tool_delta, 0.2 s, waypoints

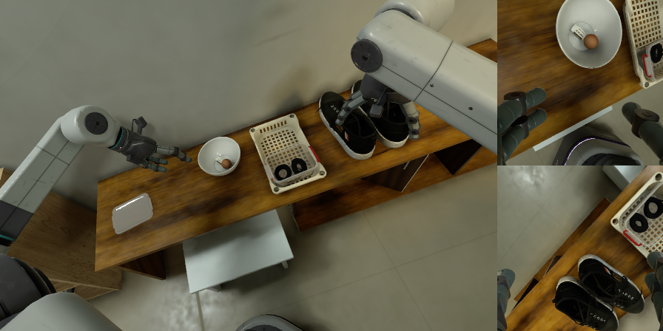R 182 485 362, 0 100 0, -88 0 48, 126, tips 0 -75 146, 12 74 147, -12 74 147. L -332 575 380, 36 93 12, 93 -35 -9, 75, tips 0 51 146, 12 -41 147, -12 -41 147. Camera 782, -17 84 51, 98 20 0

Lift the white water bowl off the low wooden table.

R500500500500500500500 L532469547476508473470t500486500i500518500m500518500
